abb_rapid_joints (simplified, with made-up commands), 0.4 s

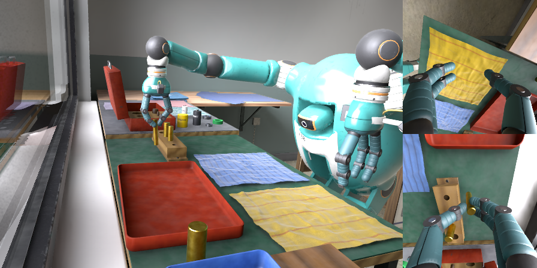R joints 112 43 -63 50 85 -100 38, 668 -182 128, 1 0 -100, 99 -12 1, 4, tips 0 -13 145, 12 7 146, -12 10 147. L joints 100 99 -66 104 -76 91 42, 471 402 140, 1 -1 -100, 98 20 1, 53, tips 0 36 145, 12 -34 146, -12 -34 146. Torso joints 387. Base. Camera 997 754 349, -46 -85 -25, -89 46 6
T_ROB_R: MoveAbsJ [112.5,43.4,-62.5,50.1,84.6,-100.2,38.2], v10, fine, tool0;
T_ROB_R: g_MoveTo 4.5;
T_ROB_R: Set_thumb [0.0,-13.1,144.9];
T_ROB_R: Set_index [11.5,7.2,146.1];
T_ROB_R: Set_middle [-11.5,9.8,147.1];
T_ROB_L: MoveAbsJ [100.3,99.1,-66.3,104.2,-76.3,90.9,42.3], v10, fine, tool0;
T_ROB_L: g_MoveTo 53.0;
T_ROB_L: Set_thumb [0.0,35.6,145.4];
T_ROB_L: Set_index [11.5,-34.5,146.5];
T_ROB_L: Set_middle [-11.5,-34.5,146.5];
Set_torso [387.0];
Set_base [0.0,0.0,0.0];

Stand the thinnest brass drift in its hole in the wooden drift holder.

T_ROB_R: MoveAbsJ [108.4,54.7,-59.5,76.7,89.5,-103.0,53.5], v300, fine, tool0;
T_ROB_R: g_MoveTo 0.0;
T_ROB_R: Set_thumb [0.0,-2.0,139.9];
T_ROB_R: Set_index [11.5,1.2,143.1];
T_ROB_R: Set_middle [-11.5,-2.2,142.1];
T_ROB_L: MoveAbsJ [100.3,99.1,-66.3,104.1,-76.3,90.9,42.2], v10, fine, tool0;
T_ROB_L: g_MoveTo 53.5;
T_ROB_L: Set_thumb [0.0,35.9,145.4];
T_ROB_L: Set_index [11.5,-34.8,146.5];
T_ROB_L: Set_middle [-11.5,-34.8,146.5];
